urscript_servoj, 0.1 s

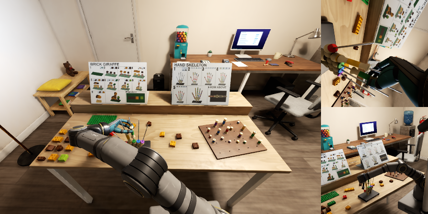R joints -60 45 -6 64 -61 97 44, 448 267 951, 0 -88 -48, 100 -4 6, 8, tips 13 27 105, 20 48 106, 5 49 105. Torso joints 431. Base. Camera 25 153 1415, 78 -6 -62, -7 -100 0
servoj([-1.0467, 0.7803, -0.1015, 1.1172, -1.0714, 1.6862, 0.7668])
rq_move(229)
set_thumb([0.013, 0.027, 0.105])
set_index([0.020, 0.048, 0.106])
set_middle([0.005, 0.049, 0.105])
set_torso([0.431])
set_base([0.000, 0.000, 0.0000])

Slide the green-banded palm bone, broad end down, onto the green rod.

servoj([-1.0451, 0.8172, -0.0989, 1.1545, -1.0621, 1.6511, 0.8335])
rq_move(255)
set_thumb([0.013, 0.035, 0.103])
set_index([0.020, 0.043, 0.105])
set_middle([0.005, 0.046, 0.104])
set_base([0.000, 0.000, -0.0001])
